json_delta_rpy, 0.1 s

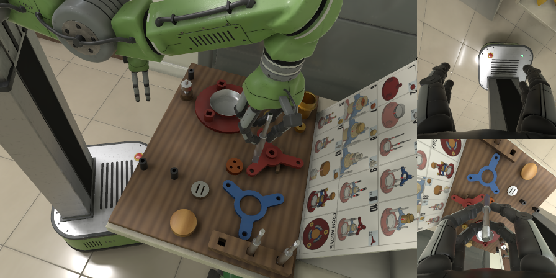R 445 -370 1070, 0 0 -100, -100 -5 0, 9, tips 19 -12 146, 18 13 146, -18 5 143, -18 -6 143. L 208 160 696, 0 0 -100, 0 -100 0, 126, tips 18 74 147, 18 -74 147, -18 -74 147, -18 74 147. Base. Camera 265 -697 1526, 14 57 -81, 98 -16 6

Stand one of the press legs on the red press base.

{"right": {"position": {"x": 6.7, "y": 25.4, "z": -2.7}, "grip": 0.00}}
